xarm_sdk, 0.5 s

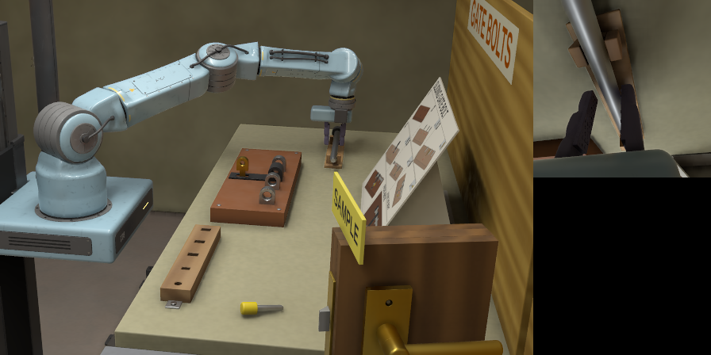R 631 408 33, 0 0 -100, 100 0 0, 28. Camera 669 -1487 610, -11 93 -34, 99 13 2
arm.set_servo_cartesian([630.6, 408.4, 32.9, -179.8, -0.3, 90.0])
arm.set_gripper_position(328)

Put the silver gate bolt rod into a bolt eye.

arm.set_servo_cartesian([629.9, 408.3, 30.4, -179.8, -0.2, 90.0])
arm.set_gripper_position(0)
